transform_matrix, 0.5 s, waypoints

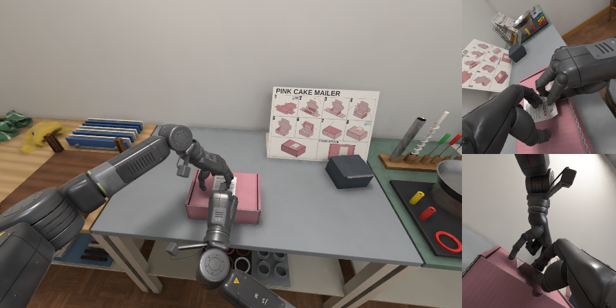R 492 6 865, 81 -14 -57, 56 -9 82, 2, tips 14 36 123, 24 51 126, 6 55 123, -10 43 56, -22 42 51. L 534 26 856, 0 6 -100, -12 99 6, 52, tips 15 -13 125, 24 -80 126, 6 -79 125, -10 -41 66, -21 -39 60. Base. Head -3 39. Camera 99 -3 1382, 75 -4 -66, -5 -100 0
right matrix: 0.167 0.563 0.809 0.492 0.986 -0.094 -0.139 0.006 -0.002 0.821 -0.571 0.865; gripper: 0.002; thumb: 0.014 0.036 0.123; index: 0.024 0.051 0.126; middle: 0.006 0.055 0.123; ring: -0.010 0.043 0.056; little: -0.022 0.042 0.051
left matrix: -0.992 -0.123 -0.004 0.534 -0.123 0.990 0.064 0.026 -0.004 0.064 -0.998 0.856; gripper: 0.052; thumb: 0.015 -0.013 0.125; index: 0.024 -0.080 0.126; middle: 0.006 -0.079 0.125; ring: -0.010 -0.041 0.066; little: -0.021 -0.039 0.060
base: 0.000 0.000 0.000
head: -0.051 0.679

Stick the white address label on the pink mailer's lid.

right matrix: 0.167 0.564 0.809 0.482 0.986 -0.094 -0.139 0.007 -0.003 0.820 -0.572 0.870; gripper: 0.023; thumb: 0.015 0.026 0.124; index: 0.024 0.064 0.126; middle: 0.006 0.063 0.125; ring: -0.010 0.041 0.061; little: -0.021 0.040 0.058
left matrix: -0.992 -0.126 -0.007 0.534 -0.126 0.989 0.082 0.028 -0.003 0.082 -0.997 0.847; gripper: 0.056; thumb: 0.015 -0.014 0.125; index: 0.024 -0.082 0.125; middle: 0.006 -0.087 0.127
